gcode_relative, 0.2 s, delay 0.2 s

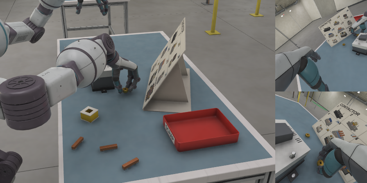R 722 199 31, 0 1 -100, 75 66 0, 21, tips 21 35 153, 34 77 155, 9 76 154. L 465 627 240, 0 0 -100, -100 0 0, 119, tips 21 14 152, 30 -130 154, 6 -130 154. Base. Camera 949 -972 676, -13 86 -49, 99 15 0

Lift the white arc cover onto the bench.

T1 G91 G1 X0.0 Y-0.1 Z38.0 A0.0 B0.0 C0.0 S45.9
T1 M100 (thumb) -0.1 -6.0 0.0
T1 M100 (index) 0.5 6.7 0.0
T1 M100 (middle) 0.0 7.0 0.0
